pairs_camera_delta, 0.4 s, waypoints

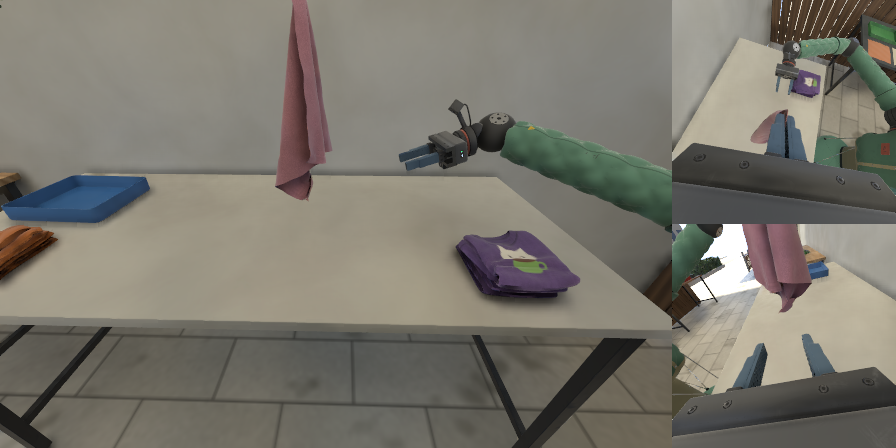R 173 -153 656, -95 29 11, -6 -53 85, 50. L -85 -440 471, 71 58 41, 6 53 -85, 2. Base. Camera 443, 0 -85 -53

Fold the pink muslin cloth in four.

R: position x=-1 y=-1 z=+1 | L: position x=-1 y=+0 z=-1 grip=-2 | base forward=+0 left=+0 turn_left=+0.0
